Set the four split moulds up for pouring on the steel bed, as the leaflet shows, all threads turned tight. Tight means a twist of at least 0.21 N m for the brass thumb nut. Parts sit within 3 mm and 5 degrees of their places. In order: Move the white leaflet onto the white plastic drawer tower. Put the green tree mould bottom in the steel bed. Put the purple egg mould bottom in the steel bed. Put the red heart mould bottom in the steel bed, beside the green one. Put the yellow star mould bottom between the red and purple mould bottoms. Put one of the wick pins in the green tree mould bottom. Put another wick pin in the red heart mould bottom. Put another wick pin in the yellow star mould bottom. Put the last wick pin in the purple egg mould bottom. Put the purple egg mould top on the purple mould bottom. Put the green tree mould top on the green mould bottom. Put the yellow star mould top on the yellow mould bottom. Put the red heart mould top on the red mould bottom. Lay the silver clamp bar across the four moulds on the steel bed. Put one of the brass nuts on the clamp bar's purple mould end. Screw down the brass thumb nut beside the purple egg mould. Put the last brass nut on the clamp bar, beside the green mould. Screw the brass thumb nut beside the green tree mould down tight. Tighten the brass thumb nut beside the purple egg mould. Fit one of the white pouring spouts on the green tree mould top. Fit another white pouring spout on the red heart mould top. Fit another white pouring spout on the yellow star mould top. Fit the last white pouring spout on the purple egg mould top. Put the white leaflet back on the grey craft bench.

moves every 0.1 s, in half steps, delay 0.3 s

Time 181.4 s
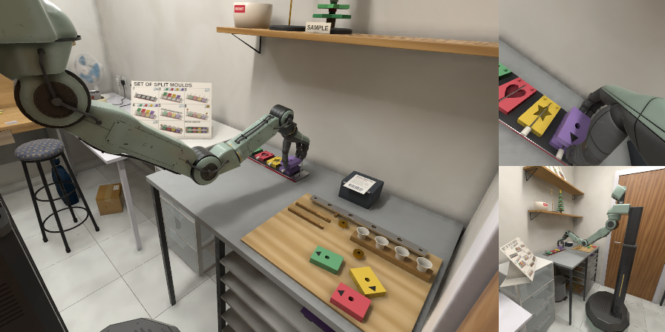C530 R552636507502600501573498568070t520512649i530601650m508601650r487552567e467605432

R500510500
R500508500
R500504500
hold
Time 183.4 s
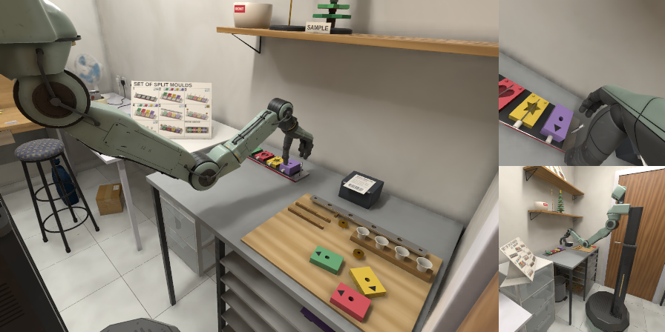C530 R552628494502600502582497557080t520506648i530605650m508605650r487550572e466609427

R504502375498538501500
R504502375498536501500r500500501
R506502374497536502500
R506500374497538502500
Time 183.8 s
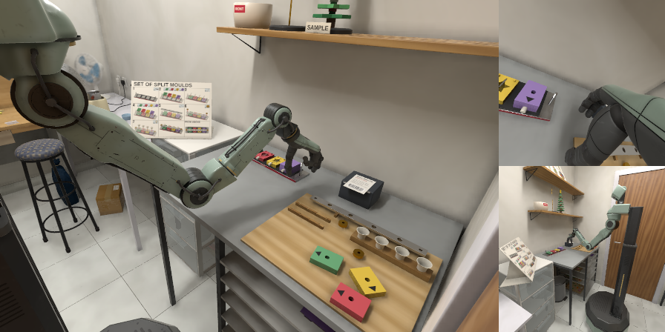C530 R553627467502600502595497532079t519507648i531605650m508605650r487548579e462617417

R507500376498538501500
R507500376498538501500
R506502374498538501500
R504502375498538501500
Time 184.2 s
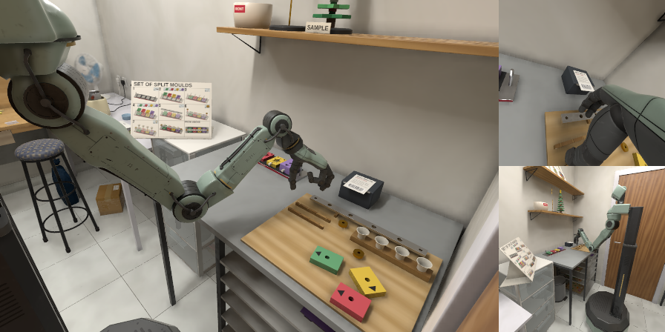C530 R554627440502600501600498505079t519507648i531605650m508605650r487548580e460622407

R505502377498538501500
R505502377497536502500
R506504379497536502500
R506510395498532501500
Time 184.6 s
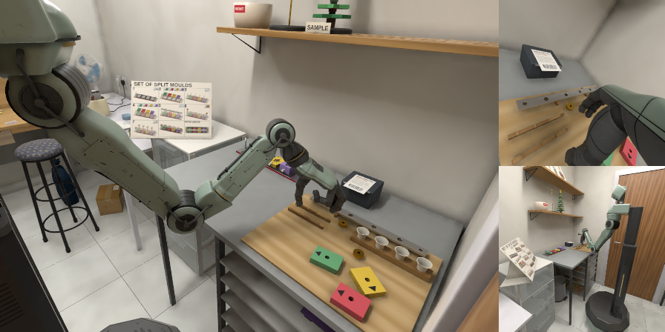C530 R556627413503600501597498476079t519507648i531605650m508605650r487548580e459625398

R504518415498526501500
R502524443498518501500
R501526469
R500520488497504499500
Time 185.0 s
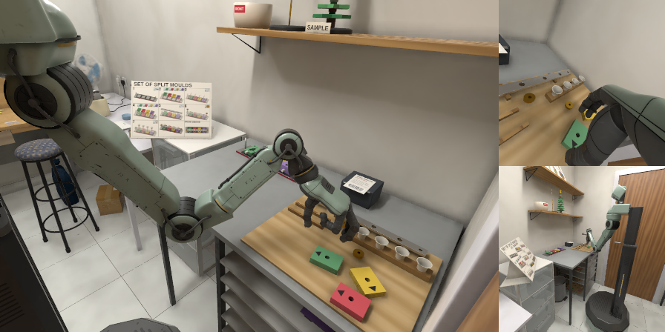C530 R557628387502600500588499452079t519507648i531605650m508605650r487548580e461625391

R499514498
hold
R500502500
hold
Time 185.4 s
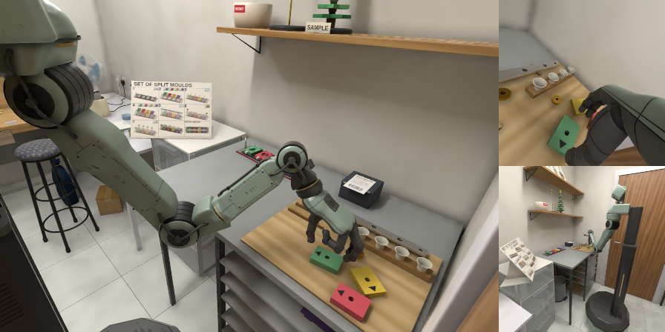C530 R557633379501600499583499445079t519507648i531605650m508605650r487548580e459626388

hold
hold
R500520500
R500542500
R500548500
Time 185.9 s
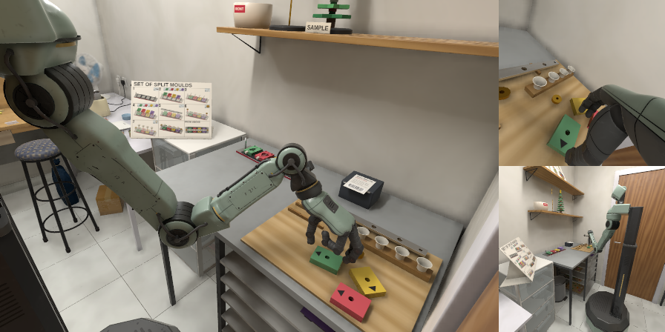C530 R557634379501600499583498444079t519507648i531605650m508605650r487548580e459626388

R500540500502500499500
R500528500
R500516500
R500506500
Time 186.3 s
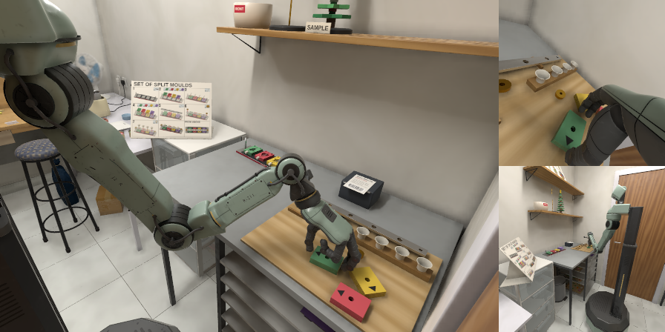C530 R558642379501600499583498444079t519507648i531605650m508605650r487548580e456628388

hold
hold
hold
hold
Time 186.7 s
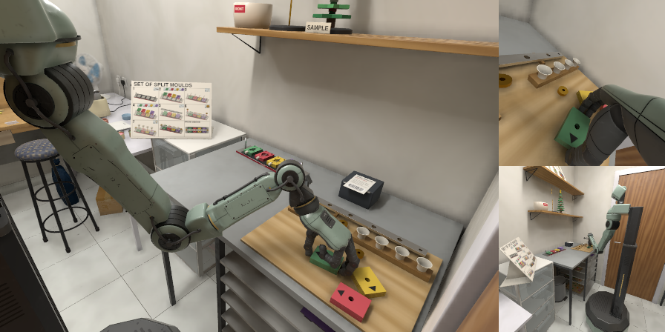C530 R557645379502600499583498444079t519507648i531605650m508605650r487548580e454629387

Rt500504500i500496500m500497500
Rt500506500i500494500m500495500
Ri500494500m500495500
Rt500501500i500499500m501500500
Rt501508500i499497500m500497499r500500499
Rt501516499i499493500m500494499r500500496
Rt501521499i499490500m500491499
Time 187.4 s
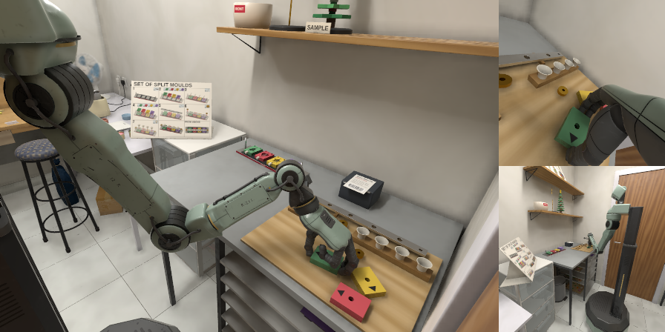C530 R557645379502600499583498444073t519509648i531602650m508602650r487548580e453629387

Rm500491499r500500496
R498490504t501521498i499488499m500489498r500500497
R497472511500498500500r500500497
R492462534500492500500r500500497
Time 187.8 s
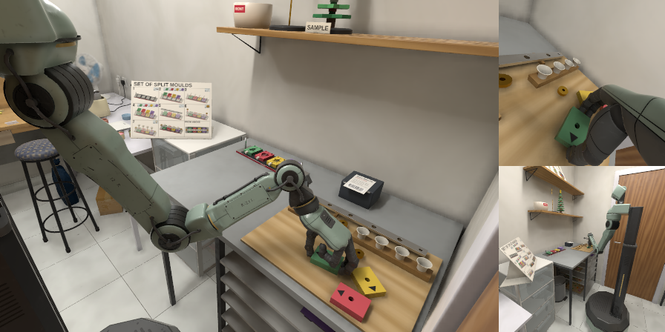C530 R557645379502600499583498444071t519512649i531601650m508602650r487548576e453629387

R483466567500484500500m500490499r500501497
R473478594500478500500
R470488612500474500500r500501497
R469492619500474500500
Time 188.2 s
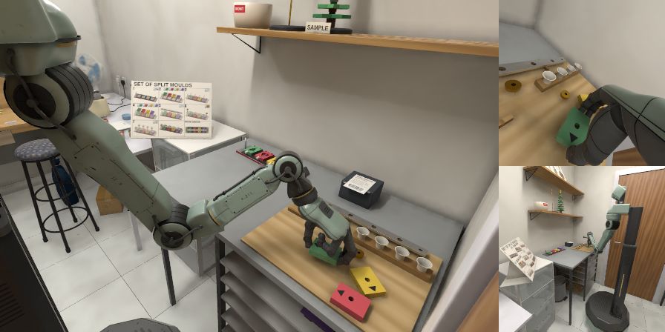C530 R556639384502600499585498448070t519511649i531601650m508601649r487549572e455629389

R468496620501474502500
R467498620501472502500i500489500m499490499r500501498
R468498620501472502500
R468496620501472502500
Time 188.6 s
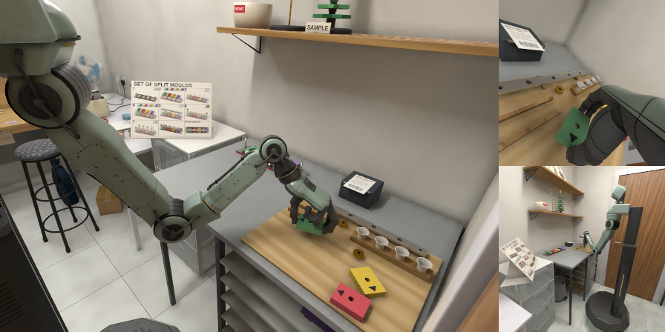C530 R550637409502600499594497465070t519511649i531601650m508601650r487550569e451630396

R468496620502472499500
R469498619502472499500
R469498619501472502500
R468496620501474502500
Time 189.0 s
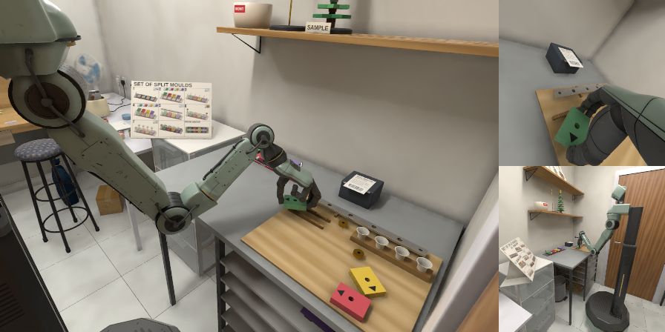C530 R542636435502600499599498486070t519511649i531601650m508601650r487551567e448630404

R468496620503474501500
R468496620503472501500
R469496619502472499500
R469496619502472499500
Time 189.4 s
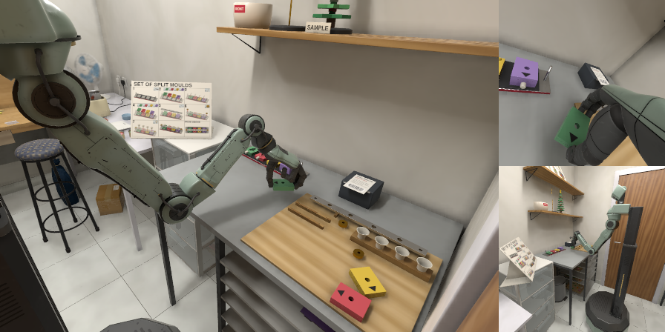C530 R535636462502600499600498506070t519511649i531601650m508601650r487551567e447628414

R468496620503472501500
R468496620503472501500
R469496619502474499500
R469496619502474499500
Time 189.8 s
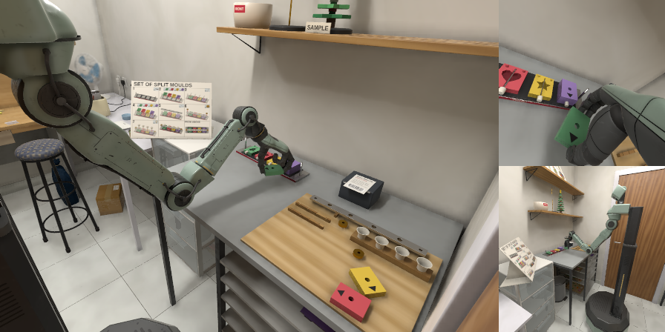C530 R528635488502600500596498527070t519511649i531601650m508601650r487551567e446624424

R469496619502472499500
R469496619503472501500
R469496619503474501500
R470496609502476499500
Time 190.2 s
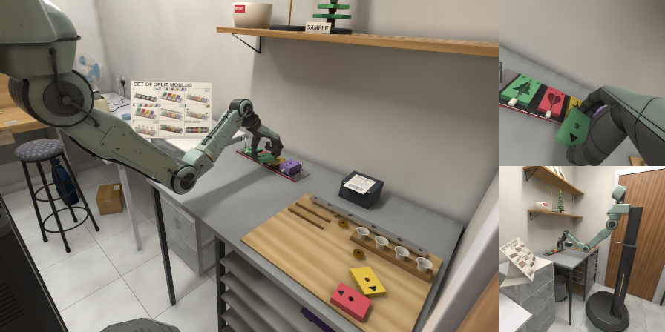C530 R521635515502600500589499546070t519511649i531601650m508601650r487551567e447617436

R475500593503478498500
R484504572504482500500
R488506548503488501500
R495506528
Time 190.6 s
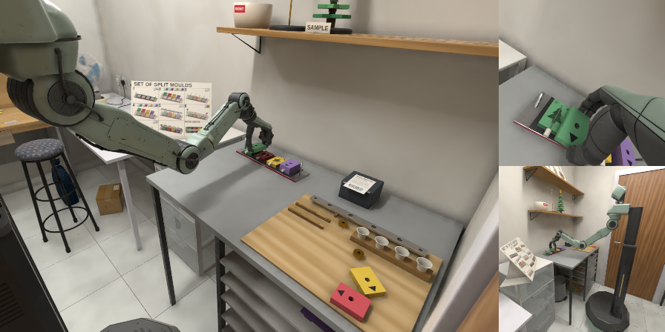C530 R514634540501600499578499563070t519511649i531601650m508601650r487551567e448606449

R500508512503498498500
R501508502
hold
hold
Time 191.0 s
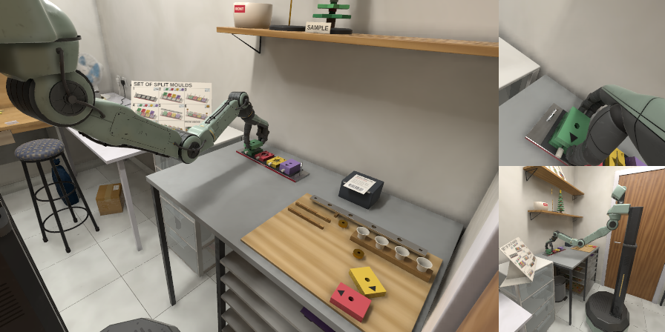C530 R512636550501600500573499568070t519511649i531601650m508601650r487551567e448600454

hold
hold
hold
R500506500
R502512499501502502500
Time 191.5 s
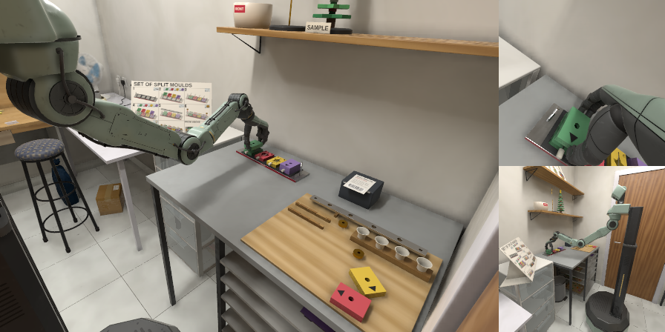C530 R512637550502600501573498569070t519511649i531601650m508601650r487551567e448601454

R502514499
R500510500
R500508500
R500508500
hold
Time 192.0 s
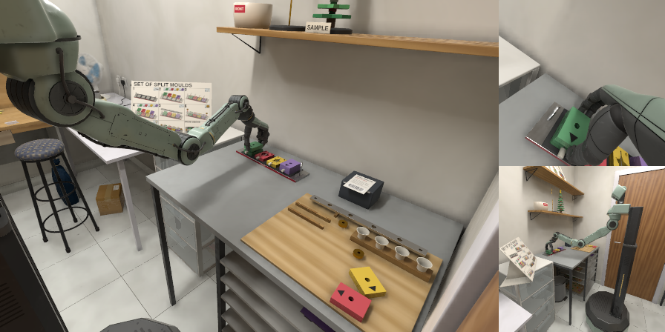C530 R512639550501600502573498568070t519511649i531601650m508601650r487551567e448601454

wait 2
Rt501511500i499495500m500495500
R500500500t501500500i500499500m500499500
Rt500499500i500501500m500501500
R500500500
R500498500t499500500i500501500m500501500
R500496500i500501500m500501500
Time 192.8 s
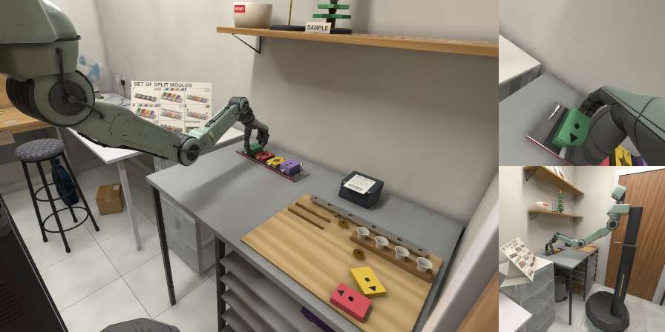C530 R512640550501600502573498568073t520510649i531602650m508602650r487551567e447601453

R500484500t500497500i500503500m500504500
R500470500m500503500
R500466500m500501500r500500501
R499474498r500498506
R500484500t500501500r500497507
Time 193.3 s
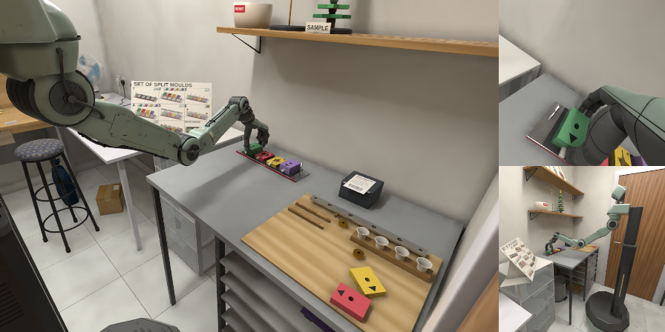C530 R512639549501600502573498568076t519508649i531604650m508604650r487551567e448601454

R500490500t500501500r500498508
R500494500r500500506
Rr500500505
hold
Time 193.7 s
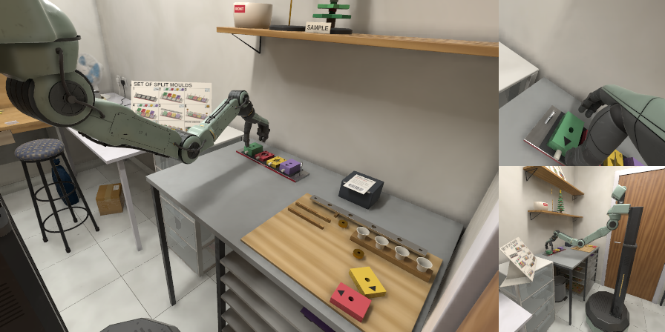C530 R512633549501600502573498568080t519506649i531605650m508605650r487549572e448600454

hold
R507500480500502500500t500504500i500497500m500496500
R516500456500504500500t500505500i500494500m500495500
R525500428500506500500t500505500i500491500m500495500
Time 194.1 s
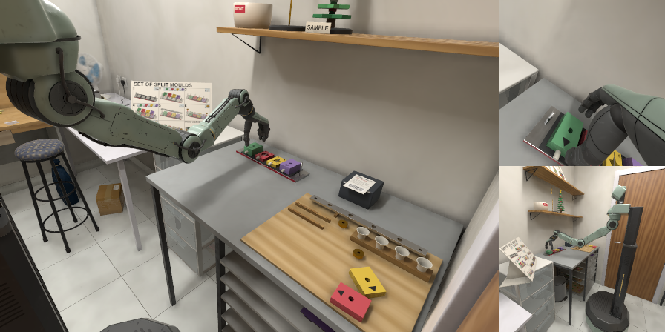C530 R512632549501600502573498568079t519507649i531605650m508605650r487548579e448600455

R535498408500508500500t500505500i500495500m500495500
R539500392498510501500t500504500i500496500m500495500
R543500386498510501500t500504500
R542498381498510501500i499498500
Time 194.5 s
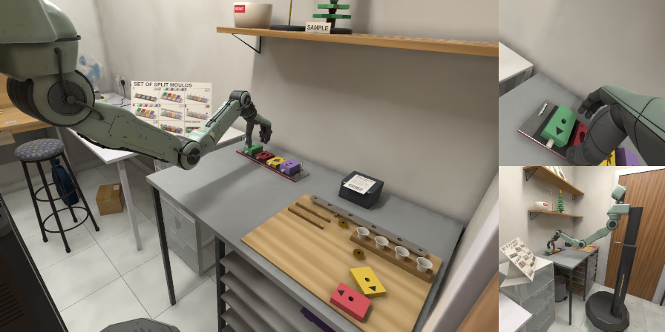C530 R515632541502600502575498566069t519511649i531599650m508601650r487548579e449605449

R544498380498510501500t500508500i499495500m500496499r500501498
R544500380498512501500t500501500i500499500m500499500r500501500
R544500380498512501500i500501500r500500501
R544500380498510501500
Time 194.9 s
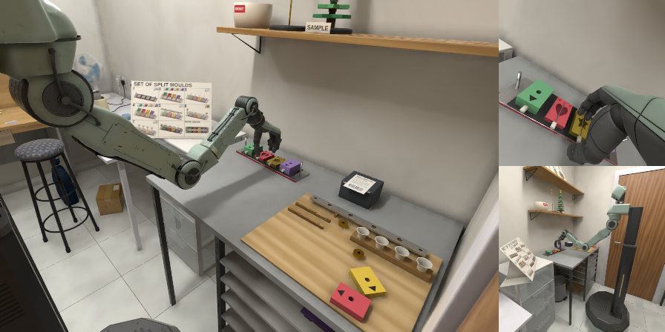C530 R524632516502600502580497560061t519516649i531596650m508596650r487548579e450615436

R544498380498510501500m500501500
R545498382498510501500
R544498380498512501500
R542500381498512501500
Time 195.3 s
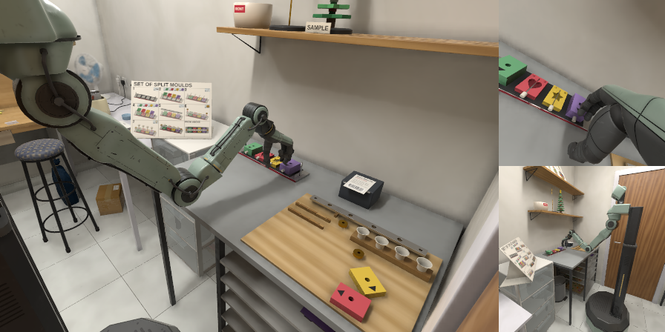C530 R533632490502600502584497553058t519517649i531595650m508595650r487548580e453621423

R543500383497510499500
R543498383498510501500
R542498381498512501500
R543498383498512501500
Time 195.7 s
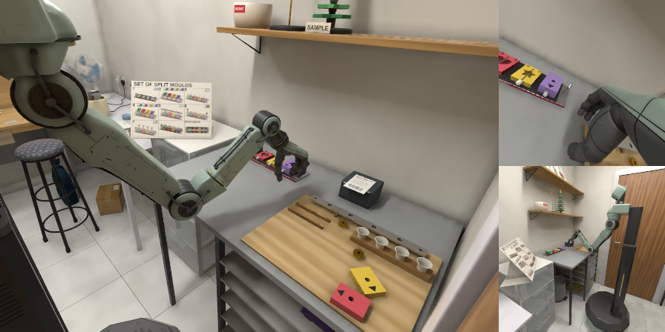C530 R543631464502600502589498546059t519517649i530595650m508595650r487548580e455624411

R543498383498510501500
R543498383497510499500
R542498381499512498500
R542498381500512500500
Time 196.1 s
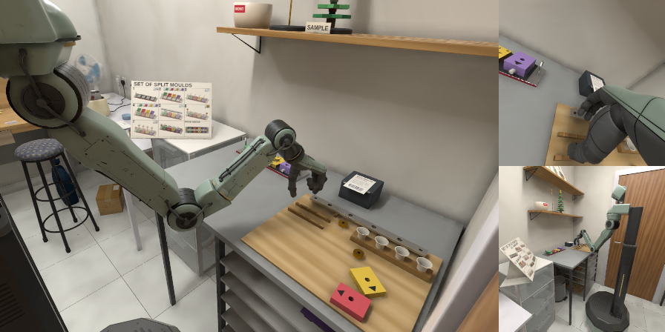C530 R552631438501600502592498539059t519517649i530595650m508595650r487548580e459625401

R543498383500510500500
R545498382497510499500
R543498383497512499500
R541498382499512498500
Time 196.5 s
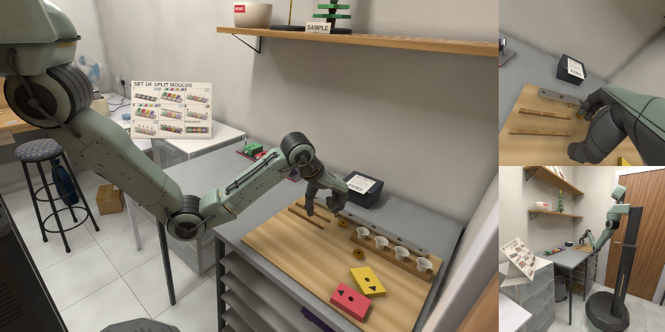C530 R562631412501600501595498531059t519517649i530595650m508595650r487548580e464623390

R542498384499510498500
R539502395499510498500
R533504412499508498500
R521508437499506498500
